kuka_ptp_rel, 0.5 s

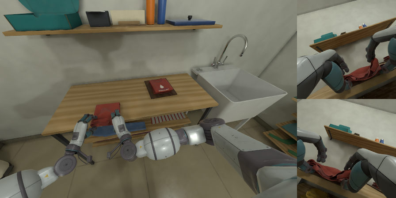R joints 73 30 -93 113 -54 -79 108, 664 86 41, 83 24 -50, 52 -5 85, 35, tips 22 30 153, 30 84 154, 6 85 154. L joints 57 65 -72 116 -74 -47 138, 676 216 41, 79 -35 -50, -52 4 -85, 31, tips 22 -31 153, 30 -82 155, 6 -82 155. Torso joints 433. Base. Camera 217 -23 592, 71 -20 -68, -27 -96 0

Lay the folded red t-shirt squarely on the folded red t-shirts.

R: PTP_REL {A1 -0.54, A2 -0.08, A3 -0.16, A4 -0.32, A5 -0.65, A6 -0.05, A7 0.29}
R: GRIP(21.3)
R: SET_thumb({thumb_x 0.2, thumb_y 4.5, thumb_z 0.1})
R: SET_index({index_x 0.0, index_y -6.3, index_z 0.0})
R: SET_middle({middle_x 0.0, middle_y -6.3, middle_z 0.0})
L: PTP_REL {A1 -0.61, A2 -0.14, A3 -0.14, A4 -0.29, A5 -0.90, A6 -0.41, A7 0.50}
L: GRIP(14.0)
L: SET_thumb({thumb_x -0.8, thumb_y -6.4, thumb_z 0.1})
L: SET_index({index_x 0.0, index_y 7.8, index_z 0.1})
L: SET_middle({middle_x 0.0, middle_y 8.4, middle_z 0.1})
